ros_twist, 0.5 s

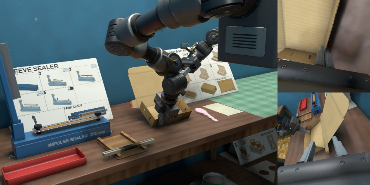R 616 -143 164, 5 84 -53, 99 -13 -11, 50. L 499 68 26, 49 -6 -87, -87 11 -49, 1. Base. Camera -427 885 498, 76 -59 -27, -62 -79 -4

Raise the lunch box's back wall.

right_twist: {linear: {x: 0.001, y: 0.000, z: 0.005}, angular: {x: 0.00, y: 0.00, z: 0.00}}
right_gripper: {position: 0.050}
left_twist: {linear: {x: -0.006, y: 0.002, z: -0.005}, angular: {x: -0.03, y: -0.31, z: 0.00}}
left_gripper: {position: 0.000}
cmd_vel: {linear: {x: 0.000, y: 0.000}, angular: {z: 0.000}}
